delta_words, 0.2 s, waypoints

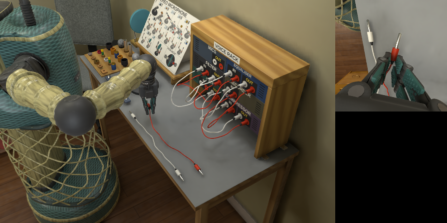R -107 951 1152, 0 100 2, 98 0 19, 13. Camera 1827, -2 65 76, 100 3 0

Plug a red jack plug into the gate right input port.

R right 5 up 6 near 6 cw 18 tipright 3 close 12
